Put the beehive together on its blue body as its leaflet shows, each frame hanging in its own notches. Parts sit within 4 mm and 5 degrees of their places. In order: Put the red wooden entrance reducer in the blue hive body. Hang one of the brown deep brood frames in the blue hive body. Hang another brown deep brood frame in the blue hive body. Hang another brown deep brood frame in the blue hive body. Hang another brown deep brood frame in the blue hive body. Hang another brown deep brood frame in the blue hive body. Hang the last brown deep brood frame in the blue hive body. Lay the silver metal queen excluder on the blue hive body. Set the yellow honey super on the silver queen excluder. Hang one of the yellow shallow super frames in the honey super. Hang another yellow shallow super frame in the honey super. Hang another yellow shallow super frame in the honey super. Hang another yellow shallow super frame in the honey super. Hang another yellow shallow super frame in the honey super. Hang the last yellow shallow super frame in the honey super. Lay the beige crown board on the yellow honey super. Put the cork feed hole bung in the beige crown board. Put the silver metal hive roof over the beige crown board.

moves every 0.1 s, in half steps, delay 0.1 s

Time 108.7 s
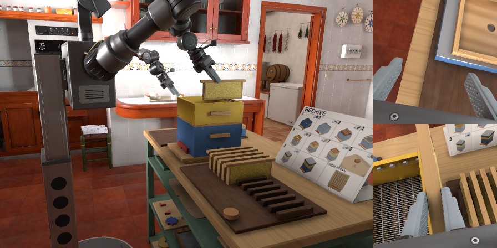C513 R533519553563574522534500406019e495449478 L483553698558579520534499406086e391479712

R459504610e500464633
R456504609e485460634
R456502609e471458633
R460500607e468468626
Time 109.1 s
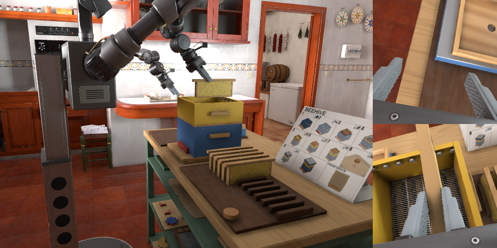C513 R525520575563575522534500406019e495441504 L484553698558579520534499406086e391479712

R462502598e474484608
R468502582e478494589
R478502560e482498563
R487500539
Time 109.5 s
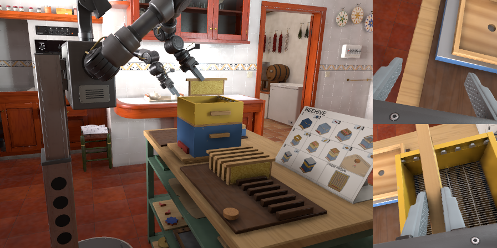C513 R518520593563574522534500406019e489437527 L483553698558579520534498406086e391479712

R493500518
hold
hold
hold
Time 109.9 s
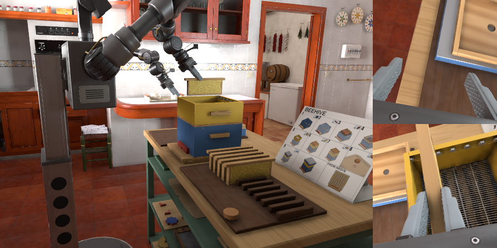C513 R517520597563574523534500406019e487437532 L484553698558579520534499406086e391479712

hold
hold
R499500498
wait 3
R500516500
R498534501
R498560501
